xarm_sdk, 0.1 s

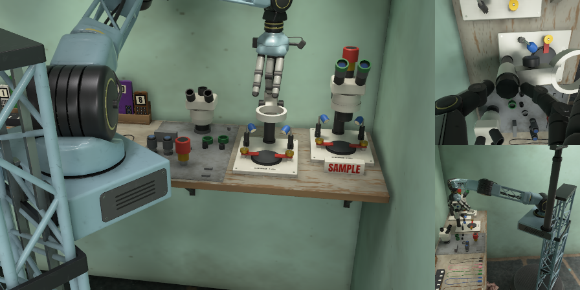R 868 234 217, 0 0 -100, -85 -53 0, 45, tips 0 -35 176, 30 123 159, 0 33 178, -30 123 158. Base. Camera -305 -753 717, 62 66 -43, 73 -69 -1
arm.set_servo_cartesian([867.8, 233.5, 216.8, 179.9, 0.0, -57.7])
arm.set_gripper_position(250)
arm.move_thumb(0.0, -35.4, 176.1)
arm.move_index(30.3, 122.9, 158.6)
arm.move_middle(0.0, 32.6, 177.7)
arm.move_ring(-30.3, 123.1, 158.5)
base.move(0.0, 0.0, 0.0)

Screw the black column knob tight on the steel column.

arm.set_servo_cartesian([868.1, 232.8, 216.5, 179.9, 0.0, -35.0])
arm.move_thumb(0.0, -35.3, 176.2)
arm.move_index(30.3, 125.1, 156.6)
arm.move_middle(0.0, 32.8, 177.7)
arm.move_ring(-30.3, 124.8, 157.1)
base.move(0.2, 0.0, 0.0)
